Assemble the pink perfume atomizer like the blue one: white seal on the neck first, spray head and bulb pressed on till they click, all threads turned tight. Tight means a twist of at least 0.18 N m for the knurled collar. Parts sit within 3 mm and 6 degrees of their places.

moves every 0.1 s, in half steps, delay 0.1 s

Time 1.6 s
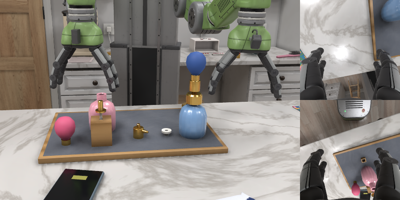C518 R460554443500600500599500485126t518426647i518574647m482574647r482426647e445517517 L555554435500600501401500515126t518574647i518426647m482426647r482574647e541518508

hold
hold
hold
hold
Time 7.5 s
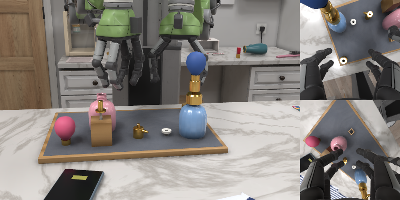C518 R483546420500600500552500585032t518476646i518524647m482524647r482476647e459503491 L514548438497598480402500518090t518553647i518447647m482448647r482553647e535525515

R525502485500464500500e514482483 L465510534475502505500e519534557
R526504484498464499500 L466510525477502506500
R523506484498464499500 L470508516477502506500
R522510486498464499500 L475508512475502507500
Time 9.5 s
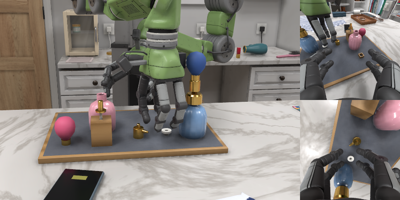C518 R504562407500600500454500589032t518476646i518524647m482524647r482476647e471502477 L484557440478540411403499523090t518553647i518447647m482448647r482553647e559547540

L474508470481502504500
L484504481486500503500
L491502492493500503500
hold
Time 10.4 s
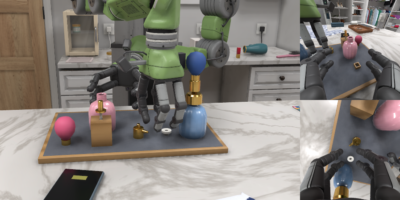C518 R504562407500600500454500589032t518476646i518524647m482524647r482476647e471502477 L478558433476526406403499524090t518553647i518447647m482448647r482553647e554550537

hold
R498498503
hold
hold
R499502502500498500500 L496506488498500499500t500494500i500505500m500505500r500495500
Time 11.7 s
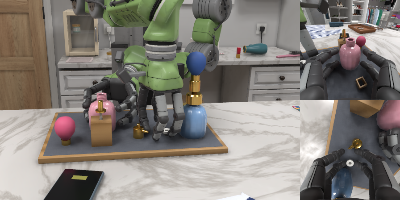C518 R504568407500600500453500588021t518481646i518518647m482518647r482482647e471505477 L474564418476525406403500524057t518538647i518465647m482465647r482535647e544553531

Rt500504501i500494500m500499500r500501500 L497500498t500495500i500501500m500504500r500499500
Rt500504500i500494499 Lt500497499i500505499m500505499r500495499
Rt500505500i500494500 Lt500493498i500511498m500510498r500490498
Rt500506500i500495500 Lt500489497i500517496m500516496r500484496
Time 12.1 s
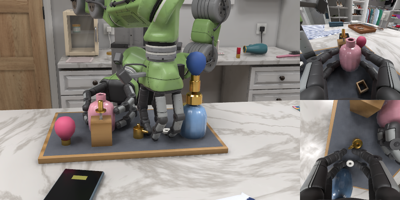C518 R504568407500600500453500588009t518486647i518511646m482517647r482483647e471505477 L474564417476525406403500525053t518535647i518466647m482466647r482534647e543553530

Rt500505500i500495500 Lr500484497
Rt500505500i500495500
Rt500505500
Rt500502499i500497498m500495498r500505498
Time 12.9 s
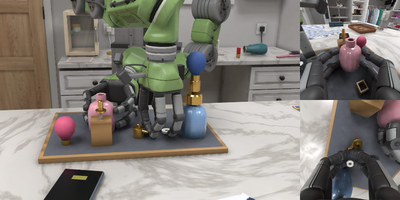C518 R504569407500600500453500588000t518494646i518505646m482516646r482484646e471505477 L474564417476526406403500525051t519534646i518467646m482467646r482533646e543553530

Rt500508496
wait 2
R498488503
R495472504
R487450505500502500500t500501499i500497498m500494498r500506498
R477434506500506500500t500500499i500498499m500495498r500505498
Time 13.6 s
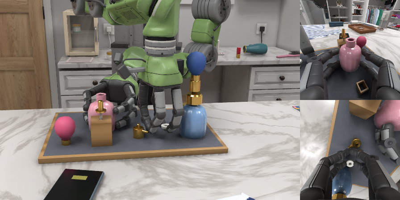C518 R503565407500600500454500589000t518494646i518505646m482516646r482484646e471505477 L474564417476526406403500525051t519534646i518467646m482467646r482533646e543553530

R468420507500508500500i500499499
R459412511500510500500i500498499
R448416513500514500500
R435428516502518501500
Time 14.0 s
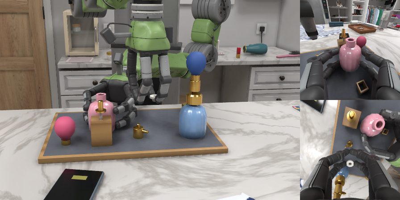C518 R496548409500600499460501591000t518492645i518505645m482516646r482483646e467499479 L474564417476526406403500525051t519534646i518467646m482467646r482533646e543553530

R420460521502520501500
R408490521502522501500
R410514521502522501500t500502500
R422524519502520501500
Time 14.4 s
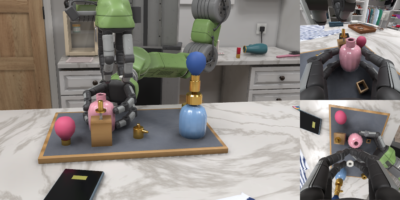C518 R479541412500600499474501597000t518492645i518505645m482516646r482483646e459497484 L474564417476526406403500525051t519534646i518467646m482467646r482533646e543553530

R447526514502514501500
R471520507502508501500i500497499
R489510502
R498504503
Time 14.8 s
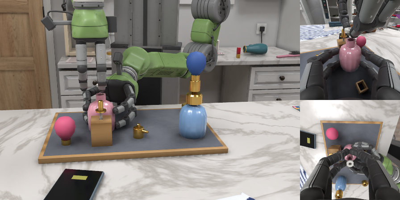C518 R469546414500600500483500599000t518492646i518506646m482516646r482483646e453502488 L474564417476526406403500525051t519534646i518467646m482467646r482533646e543553530

Rt500502499
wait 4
R502500501
hold
hold
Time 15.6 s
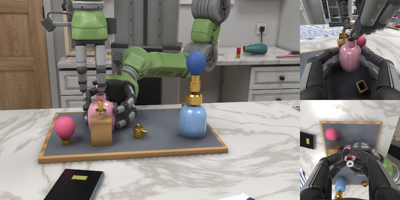C518 R469546414500600500483500599000t518492646i518505646m482516646r482483646e453502488 L474564417476526406403500525051t519534646i518467646m482467646r482533646e543553530

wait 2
R499504502
R497508501
R497512501
R499512502
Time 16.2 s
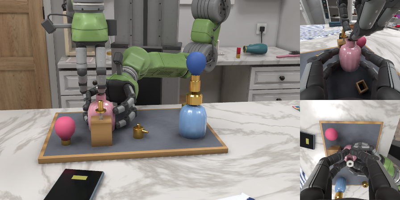C518 R469547414500600500483500599000t518492646i518505646m482516646r482483646e453502488 L474564417476526406403500525051t519534646i518467646m482467646r482533646e543553530

R499512502
R499510502498500499500
hold
Rr500506499
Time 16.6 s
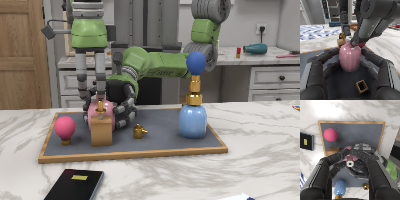C518 R469550414500600500483500599000t518492646i518505646m482516646r482484646e453504488 L474564417476526406403500525051t519534646i518467646m482467646r482533646e543553530

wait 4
Rt500501499i500498499m500495499r500505498 Lt500485497i500524494m500523494r500477494
Rt500496500i500505500m500499499r500501499 Lt500477494i500533489m500533489r500467489
Rt500489501i500513501m500504500r500496500 Li500534488
Rt500487501i500516501m500506500r500495500 Lr500466488
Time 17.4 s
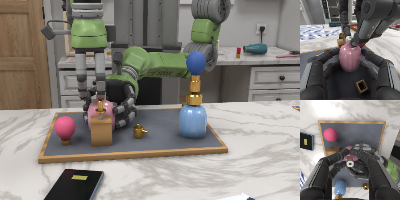C518 R468550414500600500483501599001t518490646i518507645m482517646r482483646e452505488 L474564417476526406403500524049t519533646i518468646m482468646r482533646e543553530

Rr500495501
Rr500497500
hold
hold
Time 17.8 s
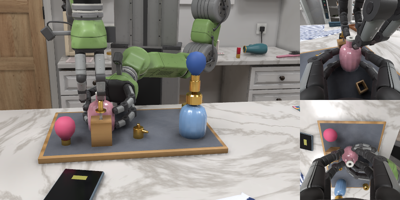C518 R468550414500600500483500599027t518479647i518521647m482522646r482478647e452505488 L474564417476526406403500525049t519533646i518468646m482468646r482533646e543553530

R502494501
R504482498
R513470487500494500500t500502500i500498500m500498500r500502500
R529458469500484500500t500509497i500488496m500488496r500512496
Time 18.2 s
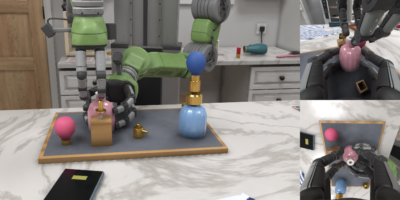C518 R469548413500600500482500598027t518478647i518522647m482522646r482478646e453504488 L474564417476526406403500525049t519533646i518468646m482468646r482533646e543553530

R541460455502476501500t500501500i500499500m500499500r500501500
R545476448500474500500i500501501m500501501r500499501
R538498456498478499500e523486455 Le500498500
R520514478e514512476 Le500496500
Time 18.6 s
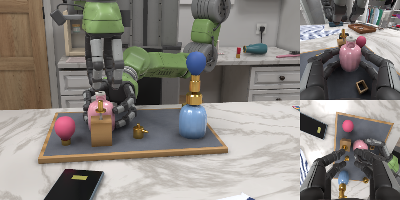C518 R477542403500600501466499594022t518481646i518519646m482519646r482481646e457494478 L474564417476526406403500524049t519533646i518468646m482468646r482533646e543553530

R506518495497496501500e506520492
hold
hold
hold
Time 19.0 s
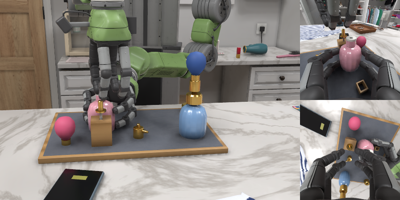C518 R479545401499600500463500593024t518480647i518520647m482520647r482480647e459496475 L474564417476526406403500525049t519533646i518468646m482468646r482533646e543553530

R499500502
hold
R499502502t500502500i500497500m500498500r500503500
R499510502t500505500i500494500m500495500r500505500
R499522502501502498500r500505500
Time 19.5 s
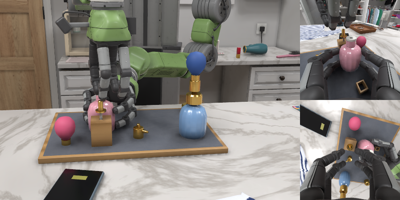C518 R479545401500600500463500593022t518481647i518519647m482519647r482481647e459497475 L474564417476526406403500525049t519533646i518468646m482468646r482533646e543553530

R498526503t500505500i500494500m500495500r500505500
R498524503t500505500i500494500m500495500r500505500
R501516503t500505500m500495500r500505500
Rt500501499i500497499m500498499r500503499
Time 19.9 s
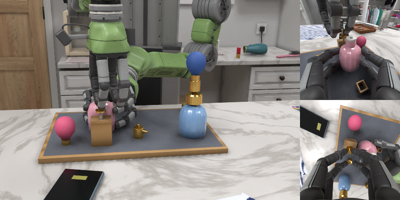C518 R479551401500600501464500593008t518487647i518512647m482513647r482487647e459500475 L474564417476526406403500525049t519533646i518468646m482468646r482533646e543553530

Rt500504498i500493496m500494497r500507497
Rt500507496i500488494m500490495r500510495 Li501533488m501533488r501467488
Rr500509496 Li501533488m501533488r501467488
Rt500508497 Li501533488m501533488r501467488
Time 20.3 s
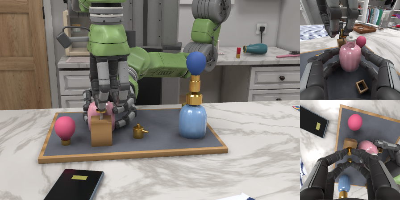C518 R479551401500600500464500593005t518489646i518510646m482507644r482494644e459501475 L474564417476526406403500525049t519533646i518468646m482468646r482533646e543553530

Ri500489496m500494498r500506498 Li501533488m501533488r501467488
Li501533488m501533488r501467489
R501496503i500488495r500506497
R501484503m500493497r500507497
R501470503
R499450502 Li501533488m501533488r501467488
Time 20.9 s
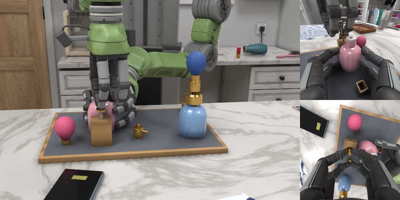C518 R479550401500600500464500593005t518489646i518510646m482507644r482495644e459500475 L474564417476526406403500525049t519533646i518468646m482468646r482533646e543553530

R498434503500498500500 Li501533488m501533488r501467488
R497420512500486500500 Li501533488m501533488r501467489
R493420524499470502500e499458509 Li501533488m501533488r501467489
R489424541499446502500e495468525 Li501533488m501533488r501467489e498500499
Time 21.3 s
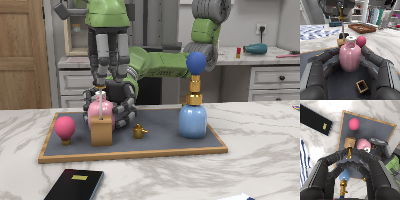C518 R479537402500600500460500592005t518489646i518510646m482507644r482495644e459492475 L474564417476526406403500525049t519533646i518468646m482468646r482533646e543553530

R486438556500426500500e490478539 Li501533488m501533488r501467489
R485466565502416501500e486492549 Li501533488m501533488r501467489e498498499
R485494565502416501500e488512550 Li501533488m501533488r501467489
R488516550502438501500e490520536 Li501533488m501533488r501467489
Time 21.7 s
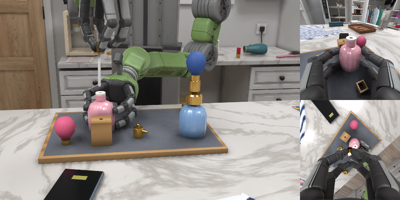C518 R476524412500600499421501562005t518489646i518510646m482507644r482495644e457487484 L474564417476526406403500525049t519533646i518468646m482468646r482533646e543552530

R492520526502466501500e492516522 Li501533488m501533488r501467489
R497514512502484501500e497508508 Li501533488m501533488r501467489
R499506504e497504501 Li501533488m501533488r501467489
R501502503503500499500e499500497 Li501533488m501533488r501467489
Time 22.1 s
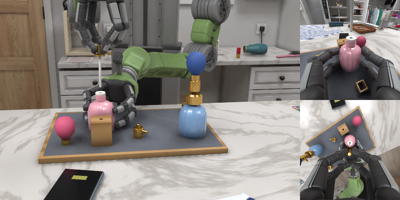C518 R474527419500600499406500535005t518489646i518510646m482507644r482495644e455491490 L474564417476526406403500525049t519533646i518468646m482468646r482533646e543553530

Re499500497 Li501533488m501533488r501467489
Li501533488m501533488r501467489
Li501533488m501533488r502467489
R498500499503500499500 Li502533488m502533488r502467489
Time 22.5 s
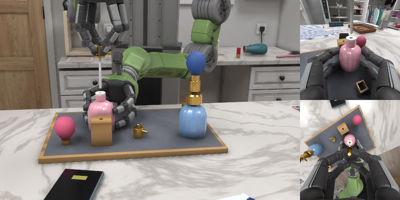C518 R474528419500600500406500534005t518489646i518510646m482507644r482495644e455491489 L474564417476526406403500525049t519533646i518468646m482468646r482533646e543553530

R498502496504500498500 Li502533488m502533488r502467489
R498508496505500496500 Li502533488m502533488r502467489
R497512498 Li502533488m502533488r502467489
R497514501 Li502533488m502533488r502467489
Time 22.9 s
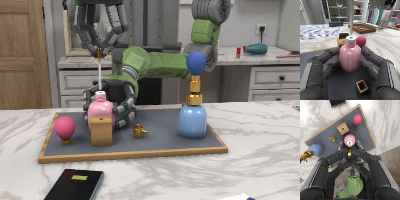C518 R474528418502600503406501535005t518489646i518510646m482507644r482495644e455491487 L474564417476526406403500525049t519533646i518468646m482468646r482533646e543553530

R501516503 Li502533488m502533488r502467489
R501522503 Li502533488m502533488r502467489
R501530503500500500500 Li502533488m502533488r502467489
R499542502 Li502533488m502533488r502467489
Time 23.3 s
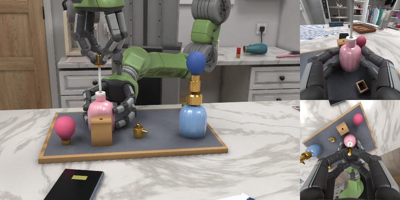C518 R474532418502600503406501535005t518489646i518510646m482507644r482495644e455494487 L474564417476526406403500525049t519533646i518468646m482468646r482533646e543553530

R499550502 Li502533488m502533488r502467489
R499546502e497528505 Li502533488m502533488r502467489
R501536503e498518506 Li502533488m502533488r502467489
R501526503e499518502 Li502533488m502533488r502467489e498500499
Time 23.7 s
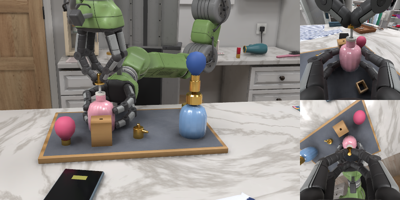C518 R474542418502600504406501534005t518489646i518510646m482507644r482495644e454501488 L474564417476526406403500525049t519533646i518468646m482468646r482533646e543553530

R501520503 Li502533488m502533488r502467489
R499508502 Li502533488m502533488r502467489
Li502533488m502533488r502467489
Lt499477493i502533488m502533488r502467489
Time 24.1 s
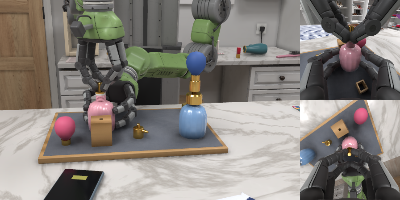C518 R474546418502600503406501535004t518489646i518509646m482507644r482495644e454504488 L474564417476526406403500525049t519533646i518468646m482468646r482533646e543553530

Li502533488m502533488r502467489
Rt500507498i500491497m500495498r500505498 Li502533488m502533488r502467489
Rt500503499i500497499m500498499r500502499 Li502533488m502533488r502467489
Rt500499500i500501500m500501500r500499500 Li502533488m502533488r502467489
Ri500501500m500501500r500499500 Li502533488m502533488r502467489
Rt500498500i500502500m500502500r500498500 Li502533488m502533488r502467489
Rt500498500i500503500m500502500r500498500 Li502533488m502533488r502467489
Rt500495499i500507500m500506500r500493500 Li502533488m502533488r502467489
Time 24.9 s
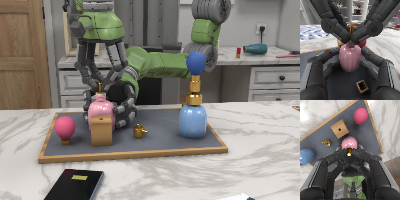C518 R474546418502600503406501535007t519487646i518510645m482508644r482493645e454504488 L474564417476526406403500524049t518533646i518468646m482468646r482533646e543553530

Rt500494500i500510501m500508501r500491501 Li502533488m502533488r502467489
Rt500496500m500508501r500492501 Li502533488m502533488r502467489
Ri500504501m500505502r500494502 Li502533488m502533488r502467489
R501496503m500503501 Li502533488m502533488r502467489
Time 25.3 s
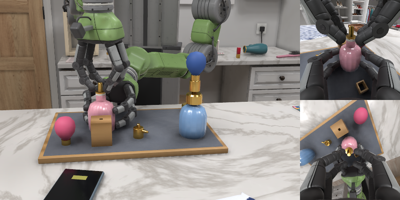C518 R474547418502600504406501535021t518481646i518518646m482515645r482485645e454504488 L474564417476526406403500524049t518533646i518468646m482468646r482533646e543553530

R501488503m500502501 Li502533488m502533488r502467489
R502474504t500497500i500502500m500504500r500496500 Li502533488m502533488r502467489
R515454510499494502500r500496500 Li502533488m502533488r502467489
R529440518496488502500i500502500m500503500 Li502533488m502533488r502467489
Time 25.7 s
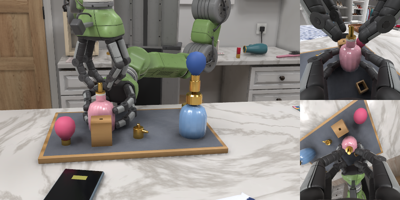C518 R474544418502600504406501534023t518480646i518520646m482519646r482481647e454502488 L474564417476526406403500524049t518533646i518468646m482468646r482533646e543553530

R548438528496480502500 Li502533488m502533488r502467489
R564444537496474502500e529468518 Li502533488m502533488r502467489
R579466544497468501500e532486520 Li502533488m502533488r502467489
R584492548500466500500 Li502533488m502533488r502467489
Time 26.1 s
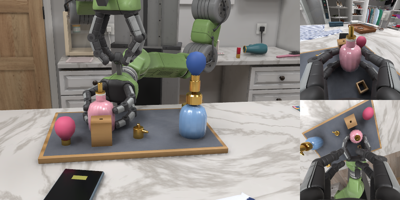C518 R484532424500600501402500521027t518478646i518522646m482522646r482478647e459494492 L474564417476526406403500524049t518533646i518468646m482468646r482533646e543553530

R584518548500464500500 Li502533488m502533488r502467489
R579540544500466500500 Li502533488m502533488r502467489
R571556541501468498500 Li502533488m502533488r502467489
R566564538501470498500 Li502533488m502533488r502467489
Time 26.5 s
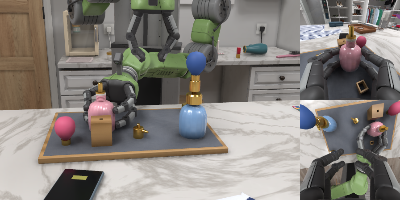C518 R502535433499600500400499495028t518478646i518522646m482522646r482478647e466497497 L474564417476526406403500524049t518533646i518468646m482468646r482533646e543553530

R562570537500472500500 Li502533488m502533488r502467489
R560570536500474500500 Li502533488m502533488r502467489
R557568534501474498500 Li502533488m502533488r502467489
R550560530499476497500 Li502533488m502533488r502467489
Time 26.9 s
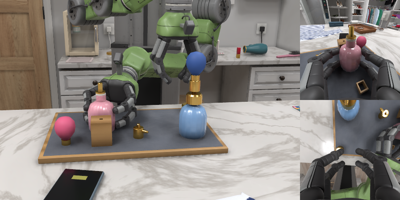C518 R516550441499600501403499474028t518478646i518522646m482522646r482478647e472507500 L474564417476526406403500524049t518533646i518468646m482468646r482533646e543553530

R532546520498486499500 Li502533488m502533488r502467489
R515532510 Li502533488m502533488r502467489
R502516504 Li502533488m502533488r502467489
R498504503499500497500 Li502533488m502533488r502467489
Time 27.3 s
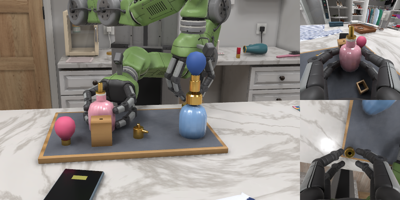C518 R524560445499600500407499463028t518478646i518522646m482522646r482478647e475513502 L474564417476526406403500524049t518533646i518468646m482468646r482533646e543553530

Li502533488m502533488r502467489
Li502533488m502533488r502467489
Li502533488m502533488r502467489
Li502533488m502533488r502467489
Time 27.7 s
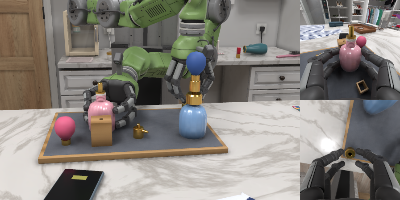C518 R524561445500600500407500463028t518478646i518522646m482522646r482478647e474514502 L474564417476526406403500524049t518533646i518468646m482468646r482533646e543553530

R499504502 Li502533488m502533488r502467489
R497512501 Li502533488m502533488r502467489
R497520501t500504500i500495500m500496500r500505500 Li502533488m502533488r502467489
R497526501 Li502533488m502533488r502467489
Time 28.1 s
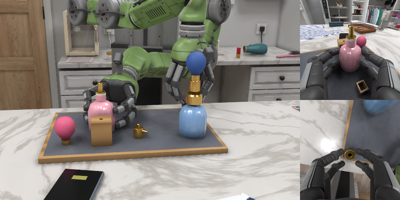C518 R523563445500600500407500463027t518478646i518522646m482522646r482478647e474515502 L474564417476526406403500525049t518533646i518468646m482468646r482533646e543553530

R499528502i500495500r500505500 Li502533488m502533488r502467489
R499522502t500504500i500495500m500496500r500505500 Li502533488m502533488r502467489
R498514503i500495500m500496500r500505500 Li502533488m502533488r502467489
R498506503t500504500i500495500m500496500r500505500 Li502533488m502533488r502467489
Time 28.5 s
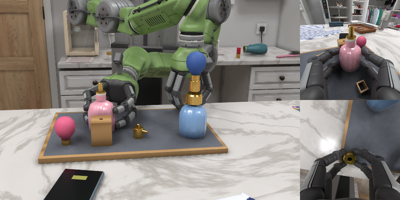C518 R523568445500600500407500463016t518483646i518515647m482517646r482484647e474518503 L474564417476526406403500525049t518533646i518468646m482468646r482533646e543553530

Rt500504500i500498500m500496500r500502500 Li502533488m502533488r502467489
Ri500500499m500496501r500500499 Li502533488m502533488r502467489
Rt500501500i500497499m500499500r500503499 Li502533488m502533488r502467489
Rt500504498i500490497m500493497r500510497 Li502533488m502533488r502467489
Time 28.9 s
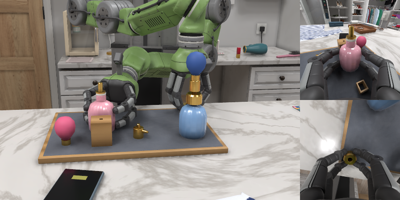C518 R523568445500600500407500463012t519486647i518515647m482514647r482486647e474518503 L474564417476526406403500525049t518533646i518468646m482468646r482533646e543553530

Rt500508496i500484494m500487494r500516494 Li502533488m502533488r502467489
Rt500511496i500482493m500484493r500517493 Li502533488m502533488r502467489
Rt500509496 Li502533488m502533488r502467489
R499494502m500487494 Li502533488m502533488r502467489
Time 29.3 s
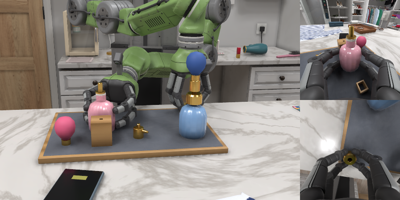C518 R523569445500600500407500463007t519489645i518511646m482511645r482489646e474518503 L474564417476526406403500525049t518533646i518468646m482468646r482533646e543553530

R497480501i500485493 Li502533488m502533488r502467489
R486462493 Li502533488m502533488r502467489
R466446482500502500500 Li502533488m502533488r502467489
R450434473 Li502533488m502533488r502467489
